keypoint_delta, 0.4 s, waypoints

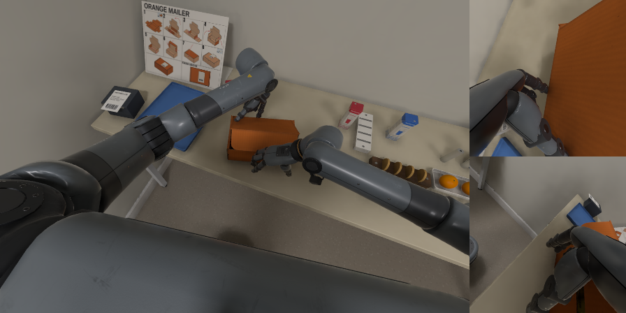R 125 600 290, 3 100 6, -97 1 23, 96, tips 16 -13 122, 29 105 124, 6 107 124, -18 106 122. L 53 574 505, -38 89 -25, -67 -45 -59, 70, tips 15 16 120, 28 -97 126, 6 -44 75, -13 -40 66. Base. Camera 671, 0 87 50, 100 0 0

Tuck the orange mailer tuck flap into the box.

R502479522499500498499499500t500500501i500501500m500500500r500503499 L507503501500498507479491485t506492503i500502500m500500499r500500500 B500500500
